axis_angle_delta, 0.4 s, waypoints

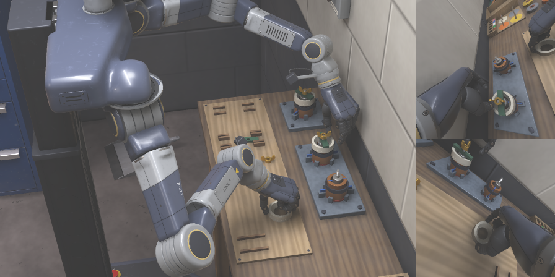R 412 -155 18, 0 5 -100, 100 0 0, 37, tips 16 12 124, 16 82 126, 6 45 65, -10 42 58, -21 41 52. L 594 -1 104, 1 0 -100, -38 92 -1, 21, tips 15 -20 125, 15 -69 125, 7 -42 72, -10 -40 66, -22 -39 57. Base. Camera 112 -1357 1299, 8 76 -64, 99 -14 -5

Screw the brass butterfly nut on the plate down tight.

right position: 0.0 0.0 0.0; gripper: 2.2; thumb: 0.0 0.7 0.0; index: 0.0 -0.8 0.0; middle: 0.0 0.0 0.0; ring: 0.0 0.0 0.0; little: 0.1 0.0 0.0
left position: -0.7 -1.9 0.0; rotation: -0.01 -0.01 1.00 17.3; gripper: 2.5; thumb: 0.0 0.2 -0.1; index: 0.0 -0.5 0.0; middle: -0.1 -0.1 0.1; ring: 0.0 0.1 0.0; little: 0.1 0.0 0.2
base: 0.0 0.0 0.0
